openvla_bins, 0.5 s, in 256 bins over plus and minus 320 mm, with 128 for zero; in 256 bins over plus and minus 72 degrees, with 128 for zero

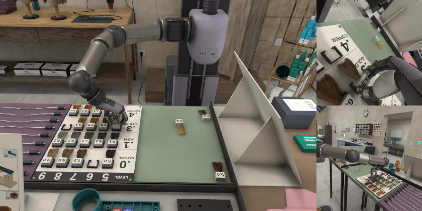R -153 63 829, -1 83 56, 100 0 2, 22, tips 13 21 104, 20 56 105, 6 56 106, -8 35 49. Base. Camera 1433, 1 -82 -58

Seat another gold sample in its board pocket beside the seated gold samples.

128 130 130 128 128 128 78 128 125 128 128 129 128 128 130 128 128 128 128 128 128 128
